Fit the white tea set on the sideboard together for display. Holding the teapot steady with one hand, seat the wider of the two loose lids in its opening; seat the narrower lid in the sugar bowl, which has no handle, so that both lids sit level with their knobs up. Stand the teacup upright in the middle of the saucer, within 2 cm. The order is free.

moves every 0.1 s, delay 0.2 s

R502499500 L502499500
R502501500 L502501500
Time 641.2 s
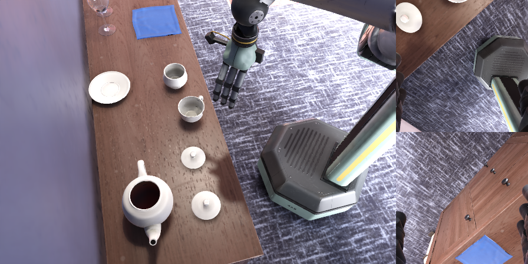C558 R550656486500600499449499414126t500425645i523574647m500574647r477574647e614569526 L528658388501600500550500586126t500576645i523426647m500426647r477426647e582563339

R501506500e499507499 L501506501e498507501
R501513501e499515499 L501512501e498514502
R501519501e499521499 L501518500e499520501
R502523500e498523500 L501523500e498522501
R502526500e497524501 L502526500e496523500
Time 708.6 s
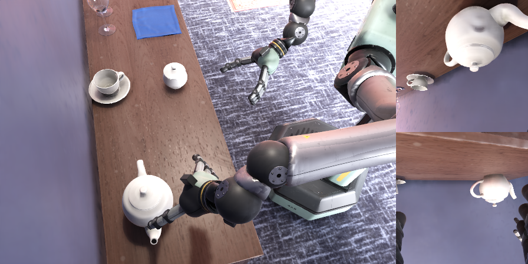C558 R534688412426542447558500419126t500425645i523573647m500573646r477573646e596639526 L491667313453582534441500419126t500591636i523411637m500411637r477411637e599613322

hold
hold
hold
hold
hold
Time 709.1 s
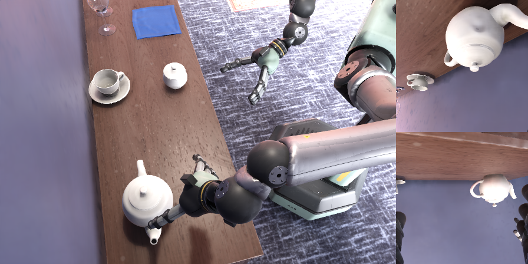C558 R534688412426542447558500419126t500425645i523573647m500573646r477573646e596639526 L491667313453582534441500419126t500591636i523411637m500411637r477411637e600613322

hold
hold
hold
hold
hold
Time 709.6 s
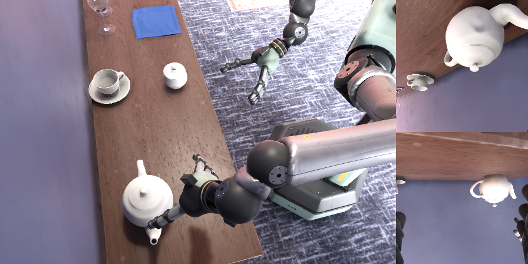C558 R534688412426542447558500419126t500425645i523573647m500573646r477573646e596639526 L491667313453582534441500419126t500591636i523411637m500411637r477411637e600613322

done
